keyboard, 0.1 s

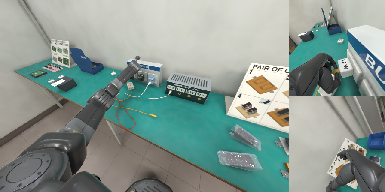R 485 74 205, 1 24 97, 98 18 -6, 96, tips 15 -12 123, 21 106 124, 4 106 125, -13 107 122, -28 104 102. L -149 449 717, 13 90 41, 93 3 -36, 4, tips 15 -33 106, 19 -60 109, 7 -45 63, -10 -43 56, -22 -42 51. Base. Head 28 37. Camera 506, -4 68 73, 100 6 0

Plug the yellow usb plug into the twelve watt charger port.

L> a1 f1 j1 x4 thumb 2 -1 -1
